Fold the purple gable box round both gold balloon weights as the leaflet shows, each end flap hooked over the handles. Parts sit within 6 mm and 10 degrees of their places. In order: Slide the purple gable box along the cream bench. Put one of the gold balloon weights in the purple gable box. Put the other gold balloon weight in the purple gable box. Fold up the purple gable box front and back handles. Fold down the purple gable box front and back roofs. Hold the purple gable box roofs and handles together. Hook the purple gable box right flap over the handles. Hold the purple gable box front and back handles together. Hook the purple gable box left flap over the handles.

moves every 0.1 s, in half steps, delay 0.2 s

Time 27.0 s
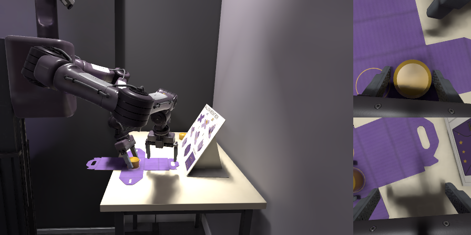C513 R490600488504597525599500484110e473525399 L457613499541591492480501402074e421516573

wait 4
L497500501
hold
L497500501
hold
hold
L499462502501490498500e508482493
L501424507502480497514e514466492
L511418525502476497500
L524430548502476497500
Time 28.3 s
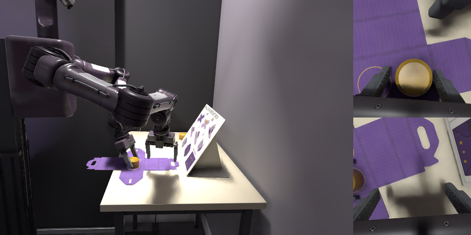C513 R490600488504597525599500484110e473525399 L457610499542591493483501401074e422514573

L535456572502480497500
L540482587502486497500
L544496594502488497500
L544498594500488496500
L542496593500488496500
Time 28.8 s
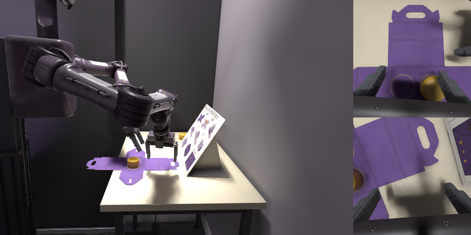C513 R490600488504597525599500484110e473525399 L465595514545589503502502400088e416506580

L542496593502488497500
L543496591502490497500e466488520
L546496590500490496500
L545496592500488496500
L543498591500488496500
